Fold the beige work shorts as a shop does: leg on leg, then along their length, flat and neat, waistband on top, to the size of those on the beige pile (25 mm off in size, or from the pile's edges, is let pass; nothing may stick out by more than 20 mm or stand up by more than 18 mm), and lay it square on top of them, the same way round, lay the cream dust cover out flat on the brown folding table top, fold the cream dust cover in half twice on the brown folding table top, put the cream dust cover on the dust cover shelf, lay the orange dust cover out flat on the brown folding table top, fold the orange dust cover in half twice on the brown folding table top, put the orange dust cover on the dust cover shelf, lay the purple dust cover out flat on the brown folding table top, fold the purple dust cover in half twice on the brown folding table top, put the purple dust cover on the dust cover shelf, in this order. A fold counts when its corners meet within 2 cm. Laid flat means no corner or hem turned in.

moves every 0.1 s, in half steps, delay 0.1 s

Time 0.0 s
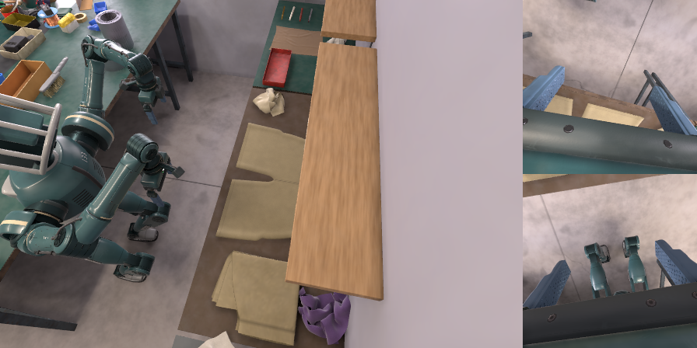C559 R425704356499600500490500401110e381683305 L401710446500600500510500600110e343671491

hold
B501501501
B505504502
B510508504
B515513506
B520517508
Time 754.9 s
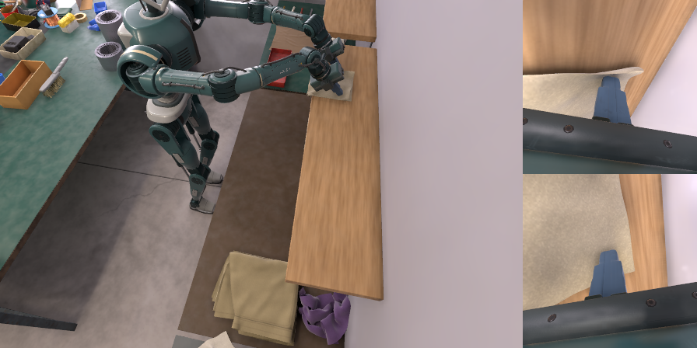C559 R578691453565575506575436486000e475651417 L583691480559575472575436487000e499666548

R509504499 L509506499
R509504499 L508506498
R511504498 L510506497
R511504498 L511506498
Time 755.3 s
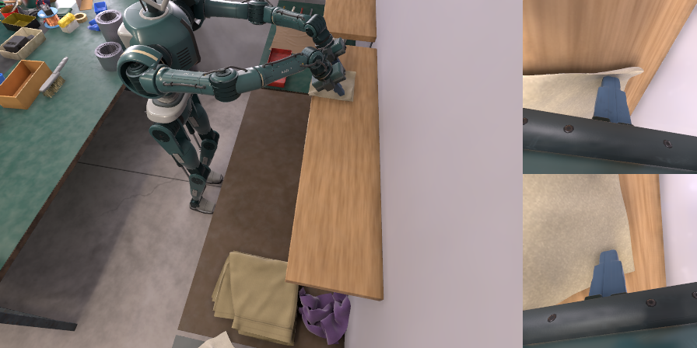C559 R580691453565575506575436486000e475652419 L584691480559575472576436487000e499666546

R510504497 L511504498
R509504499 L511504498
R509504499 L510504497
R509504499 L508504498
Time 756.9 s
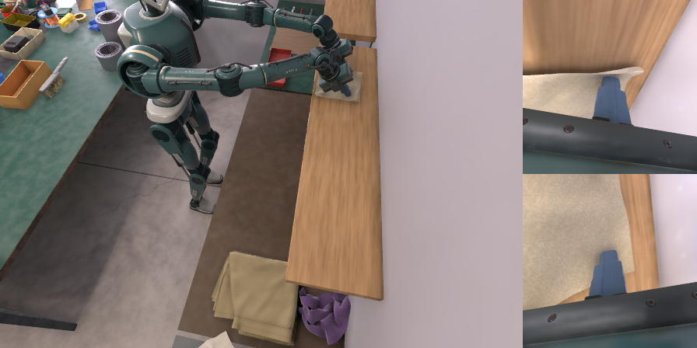C559 R586691452566575506575436486000e478654428 L590691479559576472576436487000e497662536

R508506498 L508506498
R506506499 L506506499
hold
hold
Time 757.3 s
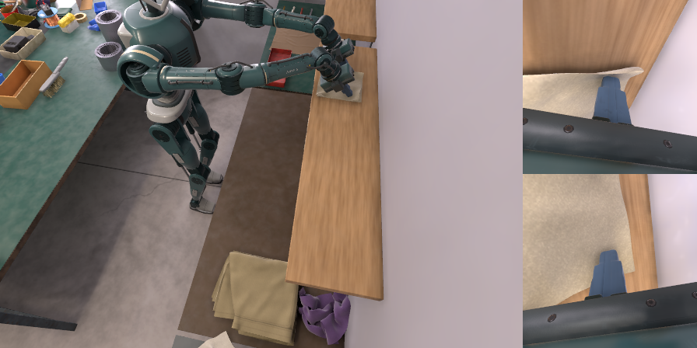C559 R587691452566575506575436486000e478655430 L591691478560575472575436487000e497661534

hold
R504494502 L502494499
R503482505500498500500 L500482500
R496468505500498496500 L495466503499500498500
R485460502498500492500 L485456506499500494500
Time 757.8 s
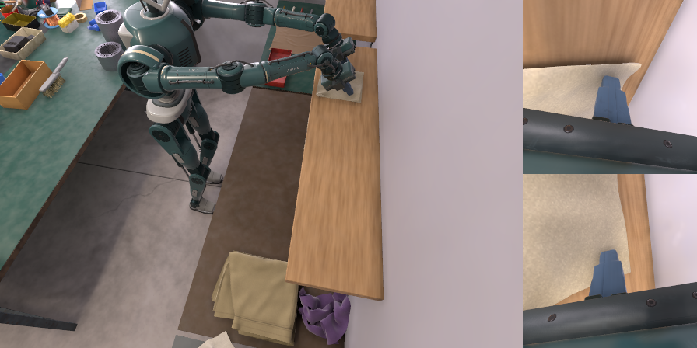C559 R586686452567574506574434487000e478653429 L591686479560575472575435487000e497660535

R472462500496500489500e478464439 L474462511498500489500
R462472501497500488500 L463474517497500488500
R453480499499500487500 L458482520497500488500
R451482499498500489500 L455484519497500488500e505512573
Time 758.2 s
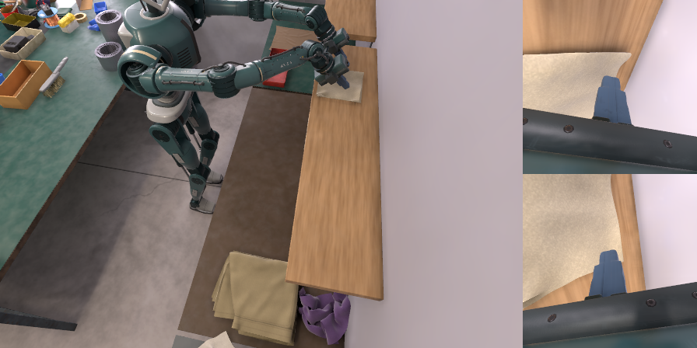C559 R579681452573568505568428488000e473646414 L584681482566569471569429488000e499663552

R451484499498500489500 L454486517497500490500
R452488500498498489500 L454488517497500490500
R452492500498498489500e467480455 L454492517498502489500
R452494500497500488500 L454494517497502488500
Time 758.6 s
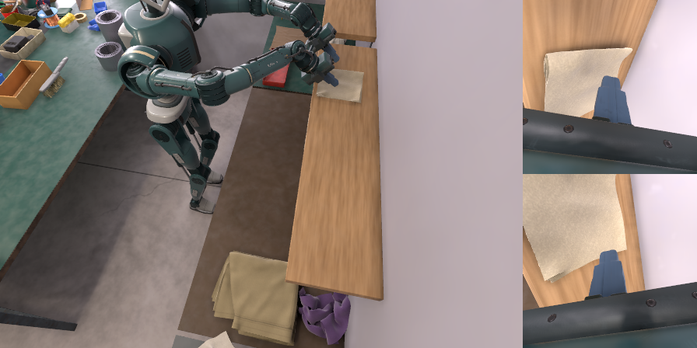C559 R568678452579562504562422489000e466642403 L574678485572563470563423489000e499666565

R454500501497498483500 L455496519495502484500
R457506502498496480500 L455500519496502481500
R459514501499496478500 L454502517496502481500
R459520501499496478500 L454506517496502481500
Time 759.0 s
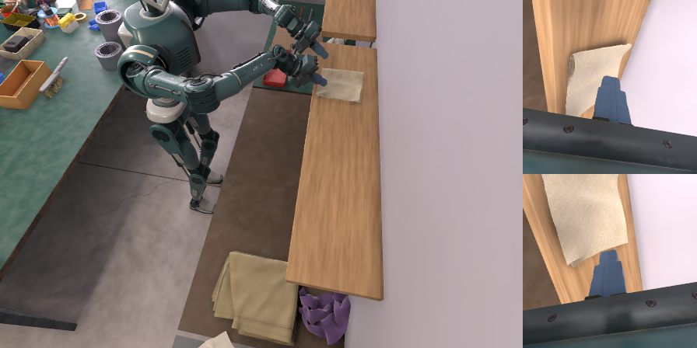C559 R558679452587549505550414491000e460643394 L563677489579552467552415491000e497670576

R460522502498496480500 L456510516496502481500
R463524503498496480500 L456514516494502482500
R467526503499496482500 L460514514495502484500
R473524502498498485500 L467512510497500488500
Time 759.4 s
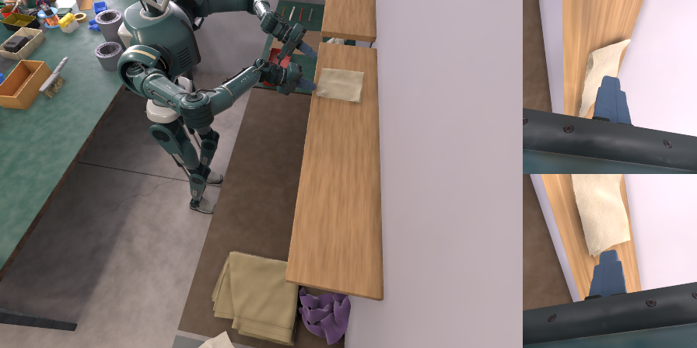C559 R550684452593536507537407493000e456651388 L554680493585539465539408493000e493675584

R480518502499498487500 L474508508498500492500
R488512503499498491500e497514495 L482506506499500494500
R494506501e499504498 L492504502
R497502499e500500500 L498502501
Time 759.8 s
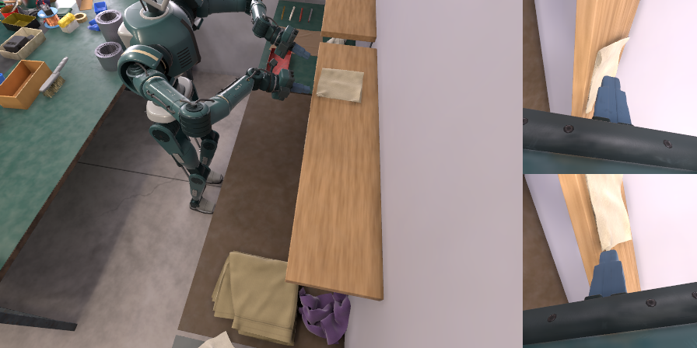C559 R547687453595530508530405494000e455654386 L550681494587534464535406494000e492678586

Re496498498
Le501496502
hold
hold
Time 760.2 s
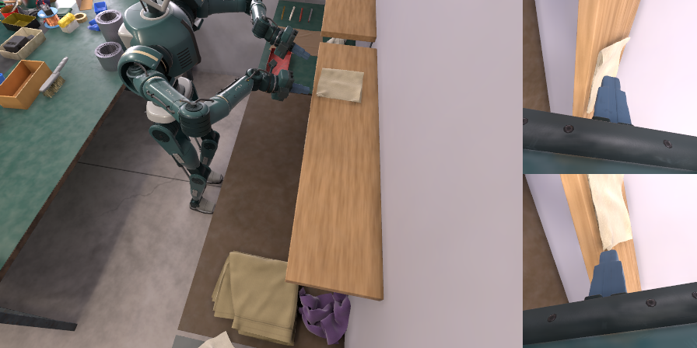C559 R547687453595530508530405494000e455654386 L550681494587534464535406494000e492677587

hold
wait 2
R502502499
hold
hold
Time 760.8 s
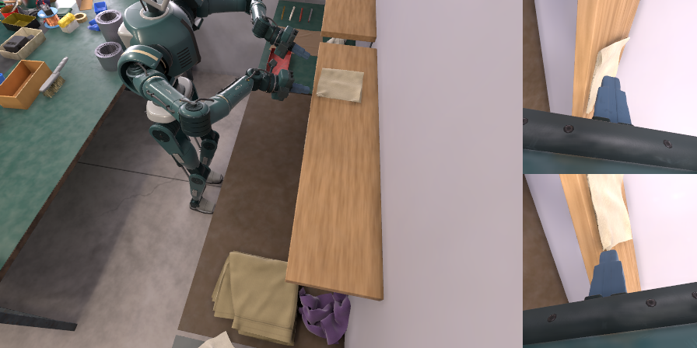C559 R547687452595530508530405494000e455654386 L550681494587535464535406494000e492677587

hold
R492502498502498503540 L496502509496498505536
R482502497507498508540 L491504521493492511500
R472504495511496515540 L487504533488488519500
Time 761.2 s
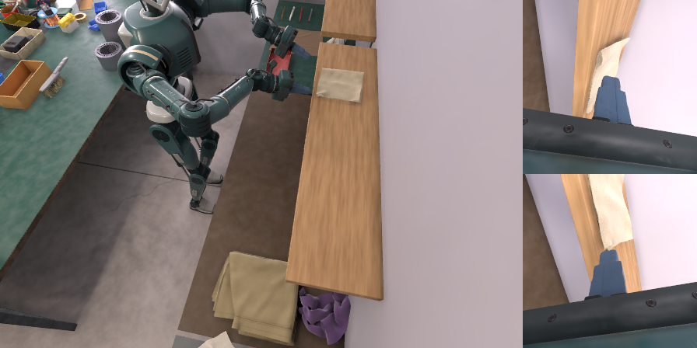C559 R546688452594532509532406493005e453654385 L549682495586536465537407496004e491677588

R466506497514494520540 L485506541484484523500
R463508496515494522532 L487510545485482525500
R463508496515494522500 L487512545486482527500
R463510496514496520500 L489512545484482528500
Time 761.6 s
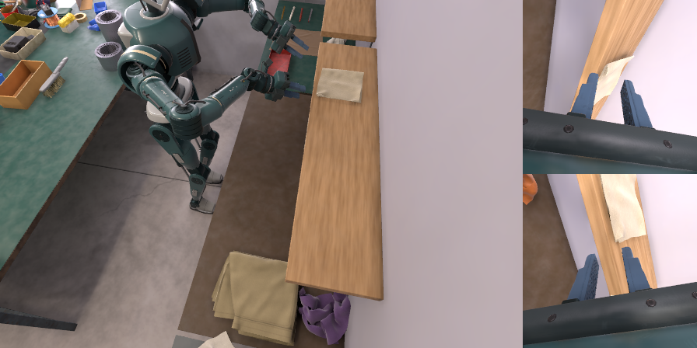C559 R538689451589543517546412486041e447651380 L546683504583547470552416512036e489678593

R460508495514496520500 L488514544483482526500
R460510495515494522500 L491516544483482526500
R459510494515494522500 L493516543483482526500
R460510495514494520500 L496516544485484525500
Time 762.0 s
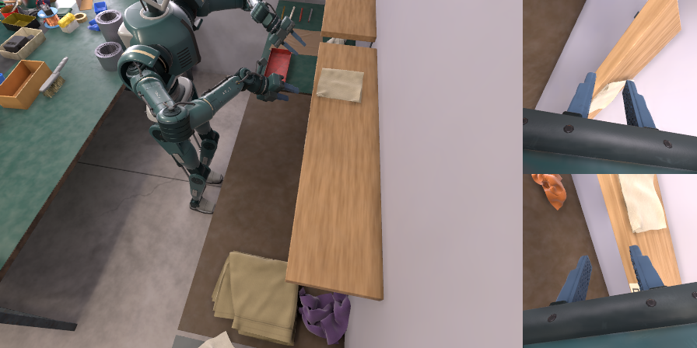C559 R530691450580554525559422479050e440649376 L543686514576559474565430531036e485678598

R460510495514494520500 L496518544485484525500
R459510496515494522500e467490487 L497520543483482526500
R459508496515496522500 L499520542485480525500
R459508496516498521500 L502520543485478522500e484496521
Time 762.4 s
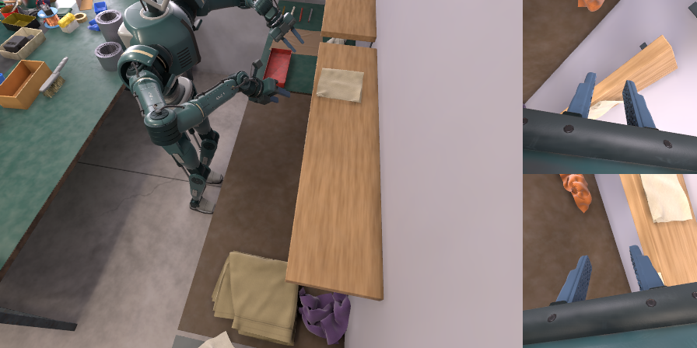C559 R521693449570563534571435474050e433648373 L542690523567570475571449548036e481679604

R459508496520500519500 L503520542488474519500
R459508496519502517500 L505524541488470516500
R459510496517504518500 L504530539488470516500
R459510496518504520500 L505534541488470516500
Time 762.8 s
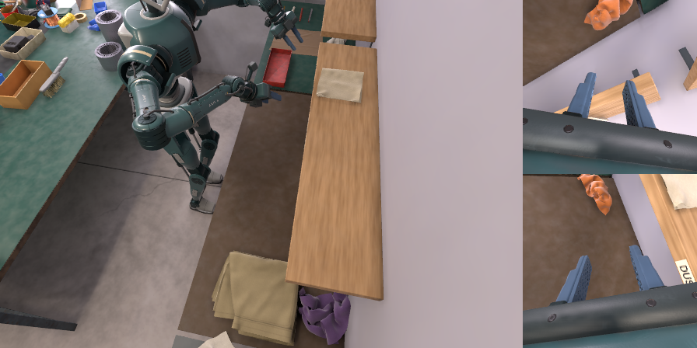C559 R510695447560567543580452464050e425651370 L543696533561577481564466568036e478679607

R459510496520502519500 L505536541488470516500
R459510496520502519500 L507540540488470516500
R459510496519504517500 L510544541488470516500
R457510497519504517500 L510546541488470516500
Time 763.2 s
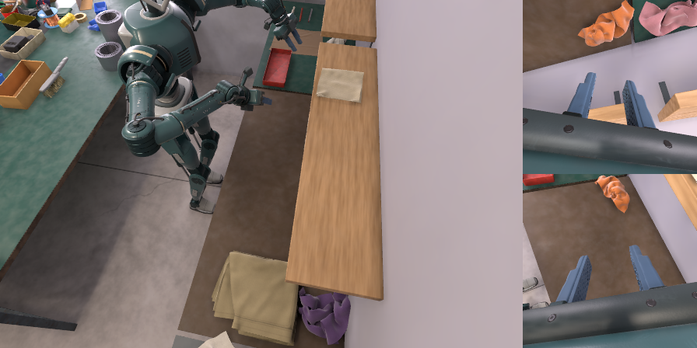C559 R502697446553568551584467457050e418655367 L544703541556582487552478583036e475682609

R454510497518502520500 L510548541488470516500
R456510496518502520500 L511550540488470516500
R457510497519502517500 L514552540489472513500
R460510498518502515500 L514548536489474513500
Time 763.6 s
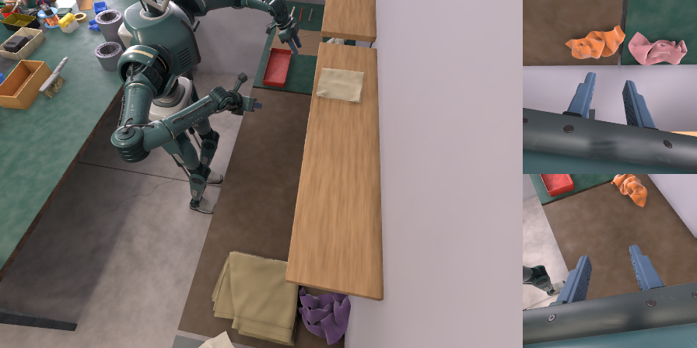C559 R493699445545567559586485452050e409659365 L547714550548587491534491594036e472684611

R464508498515502514500 L510540529491478512500
R474506499511502512500 L509530520493484508500
R481504499507500508500 L506522515497488506500
R490502499502500503500 L504512507
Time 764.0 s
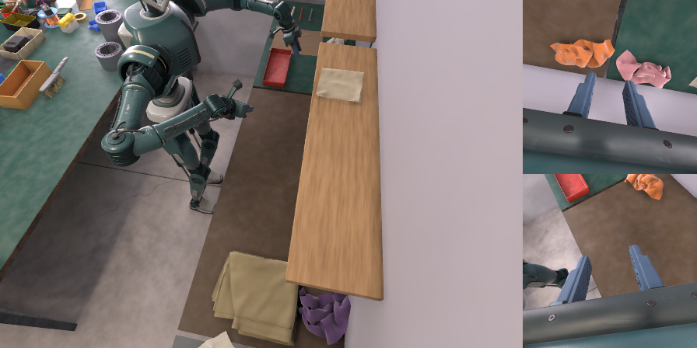C559 R486700445539565565586499449050e403661365 L549722556543590492520500598036e471686611

R497502499501500502500 L500504500500498500500
hold
hold
L501502502
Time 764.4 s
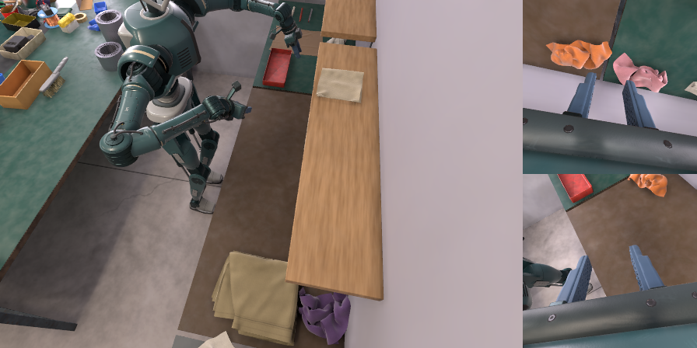C559 R485701445538564566586500450050e403661365 L549723556542590492518500598036e471686611

R500506500 L501506502
R500516500e502512499 L500518500e499510503
R500530500e502526499 L500530500e501526502
R502540499e500538500 L500540500e501538502
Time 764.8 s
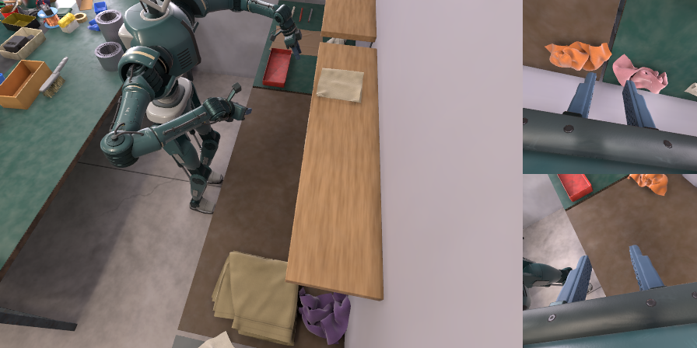C559 R485704445538565566586500450050e403664365 L549727557542590493518500598036e471689611

R503548501e502544499 L500548500e500544500
R500550500e502544499 L500550500e499546498
R500544500e500540500 L500542500e500542500
R500540500e500540500 L500540500e500540500
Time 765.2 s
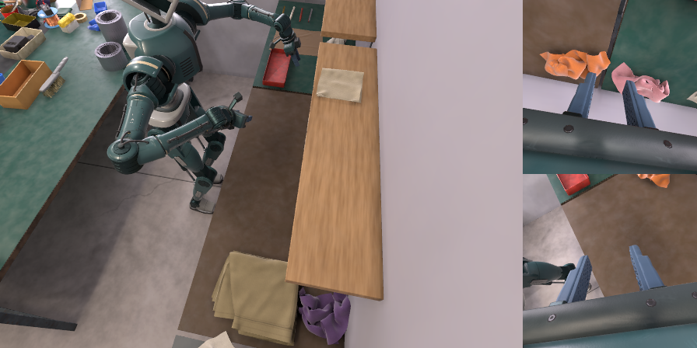C559 R485715445538565566586500450050e403673365 L549737557542590493518500598036e471699611

R500538500e500540500 L500538500e500540500
R500540500e500540500 L499540498e500540500
R500540500e500540500 L499540498e500540500
R500542500e500540500 L500542500e500540500
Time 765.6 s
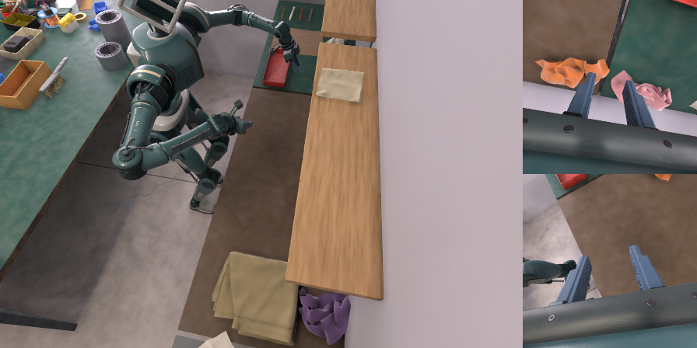C559 R485724445538565566586500450050e403682365 L549746557542590493518500598036e471708611

R500538500e500540500 L500538500e500538500
R500536500e500540500 L500538500e500538500
R500538500e500538500 L500538500e500538500
R500536500e500536500 L500536500e500538500
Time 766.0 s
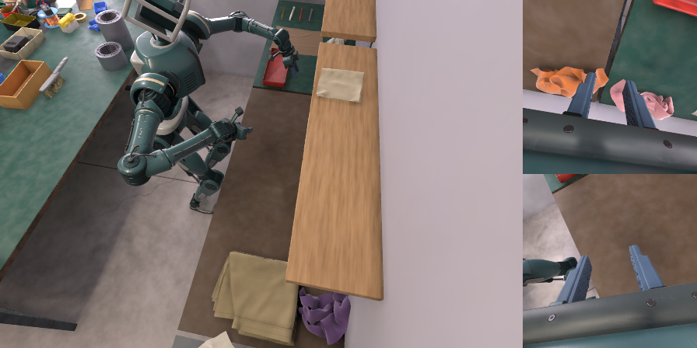C559 R485733445538565566586500450050e403691365 L549756557542590493518500598036e471716611

R500538500e500538500 L500538500e500538500
R500540500e500538500 L500538500e500538500
R500538500e500538500 L500538500e500538500
R500528500e498536501 L500530500e502536499
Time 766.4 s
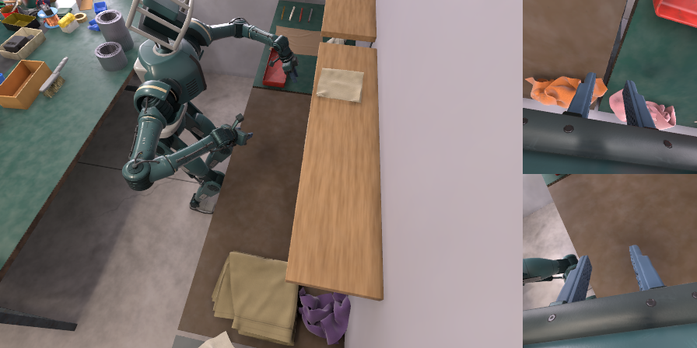C559 R485740445538565566586500450050e403699365 L549763557542590493518500598036e471724611

R500516500e498528501 L500516500e503526501
L500504500
hold
hold
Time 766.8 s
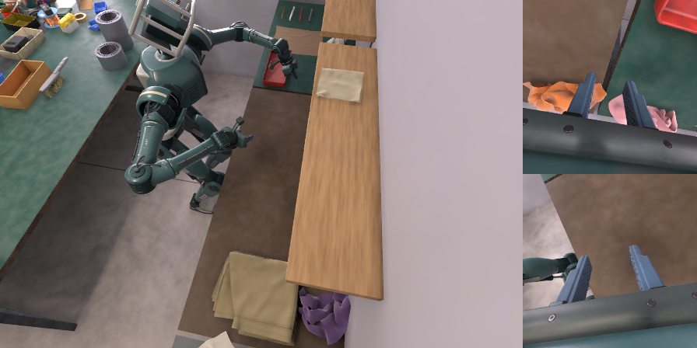C559 R485742445538564566586500450050e403703365 L549765557542590492518500598036e471727611

hold
hold
B500499500
B501496500
B502491500
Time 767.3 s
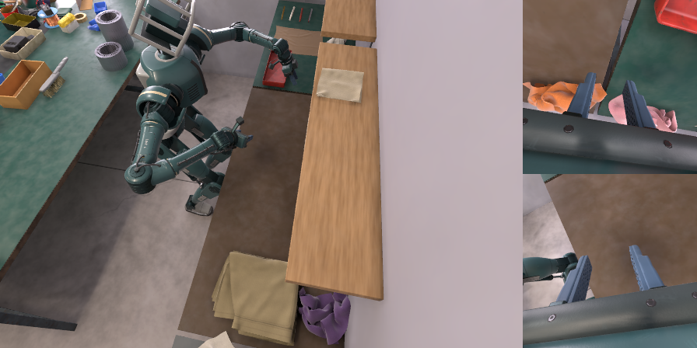C559 R485742444538565566586500450050e403703364 L549765556542590492518500598036e471727611

B503485500
B504480500
B505476500
B506473501
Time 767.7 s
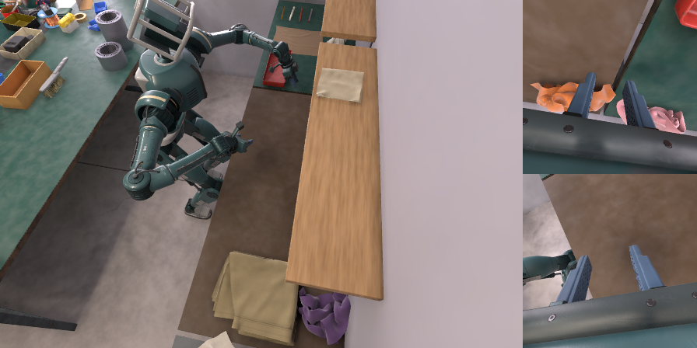C559 R485742435538565566586500450050e403703356 L549765546542590492518500598036e472728602

B507469501
B508466500
B508465500
B508464500
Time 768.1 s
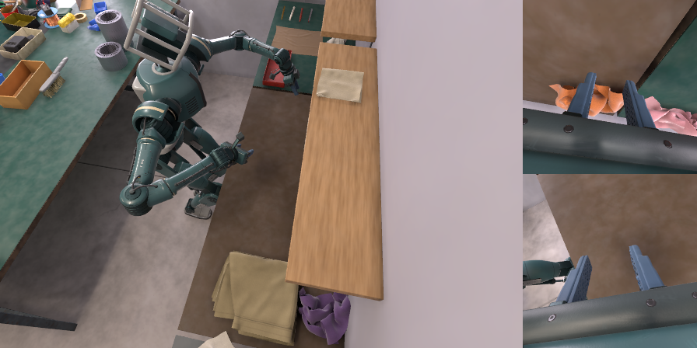C559 R486742421538565566586500450050e404703341 L550765533542590493518500598036e472728588

B508464501
B508465501
B508466500
B507469500
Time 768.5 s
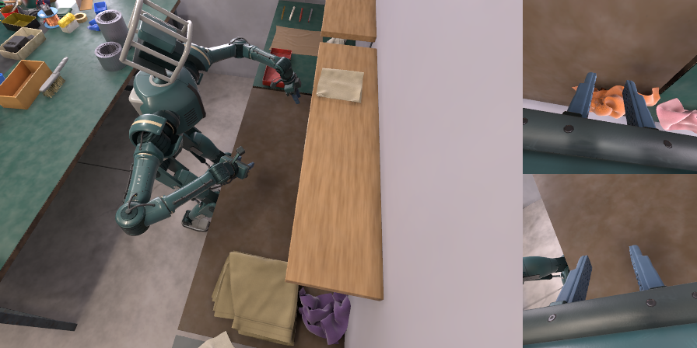C559 R487742404538565566587500450050e405703325 L551765516542590493517500598036e473728572

B506472500
B506475500
B505480500
B504484500
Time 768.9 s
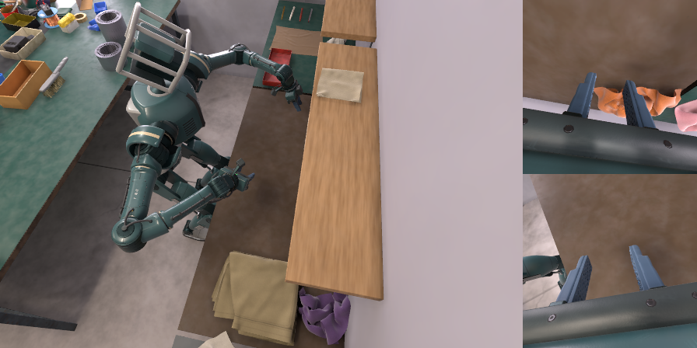C559 R488742394538564566587500450050e406703314 L552765506542590493517500598036e474728561

B502489500
hold
hold
hold
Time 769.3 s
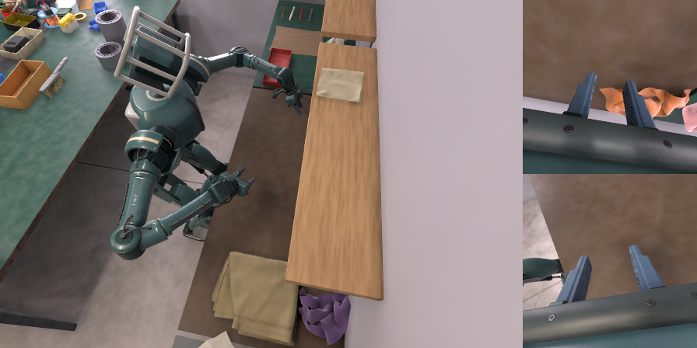C559 R488742391538564566587500450050e406703311 L551765503542590493517500598036e474728558

hold
hold
L511502496
L526506492
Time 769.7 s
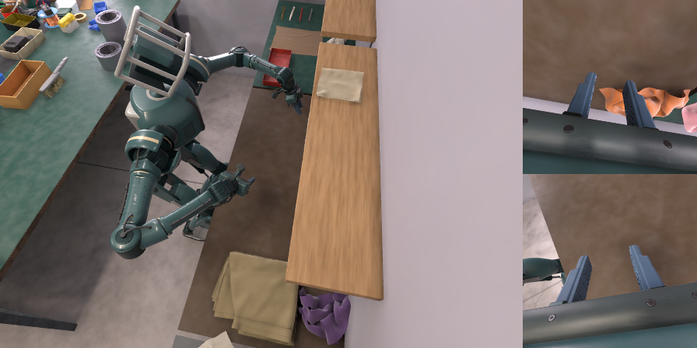C559 R488742392538565566587500450050e406703311 L552765503542590493517500598036e474728557

L541510488501500502500
L552514486
L556516486
L556516486499498503500
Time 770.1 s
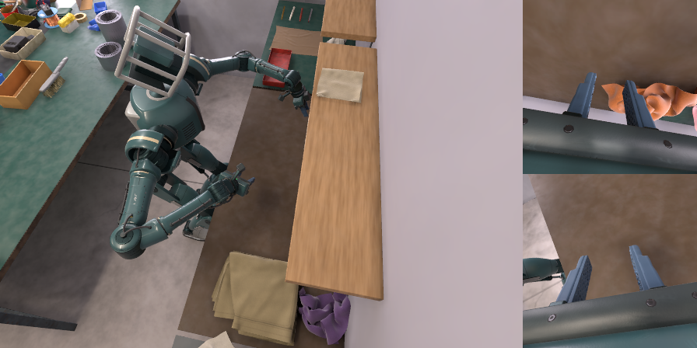C559 R488742391538565566587500450050e406703311 L563768500541591493517500598036e481730549

L555516487
L555518487501500502500
L554520490502500503500
L554522490500500504500
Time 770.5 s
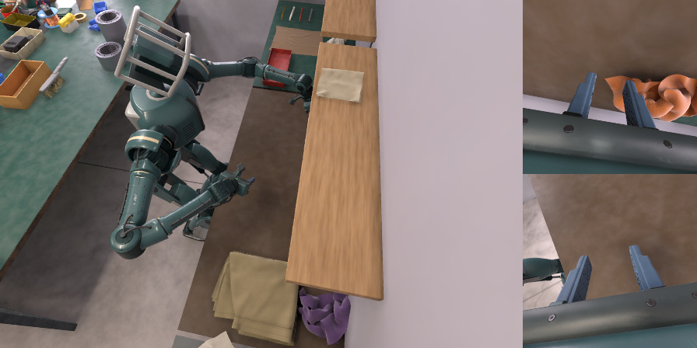C559 R488742391538565566587500450050e406703311 L575772498538592493517500599036e489730538

L551522492
L543520494501500502500
L532516495501500502500
L521512497501500502500
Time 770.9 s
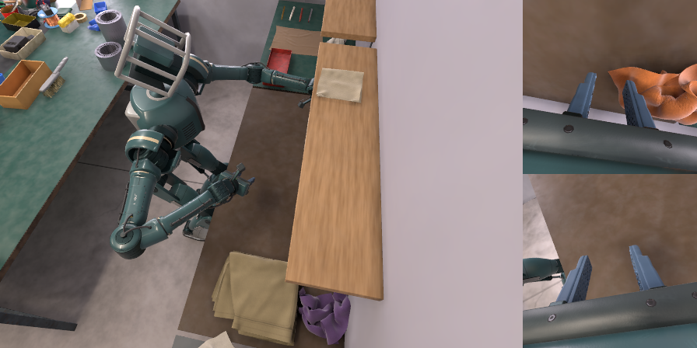C559 R488742391538565566587500450050e406703311 L584777496536593493517501599036e494729527

L511506498
hold
hold
hold
hold
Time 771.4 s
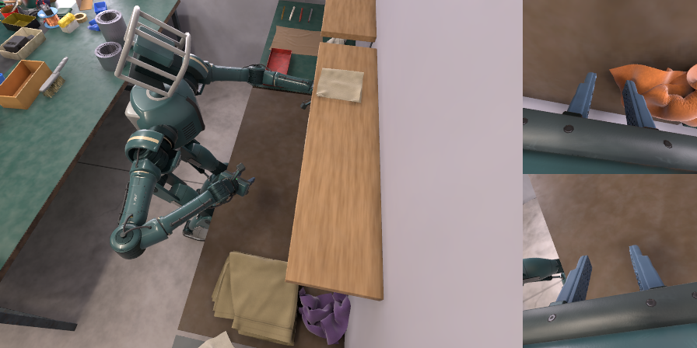C559 R488742391538565566587500450050e406703311 L586778496536593494517500599036e495729525

L501500502
hold
hold
L500500500
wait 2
L503502501501504502496
L507506500501508502500
